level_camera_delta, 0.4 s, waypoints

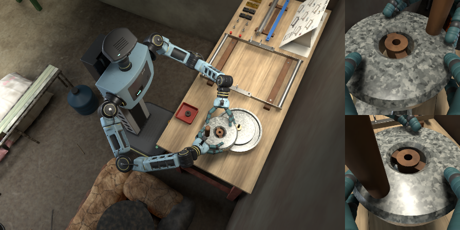R 66 1314 447, 60 52 61, 71 2 -71, 104, tips 19 -60 131, 19 60 131, -19 80 122, -19 -68 129. L 112 1314 537, -16 52 -84, -98 -1 18, 103, tips 19 60 131, 19 -60 131, -19 -81 122, -19 66 129. Base. Camera 2278, -10 91 41, 99 11 0

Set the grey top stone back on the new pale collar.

R584491555500496497500t500500500i500501500m500435509r500551503 L571491533497500500501t500500500i500500500m500565510r500450503 B500500500
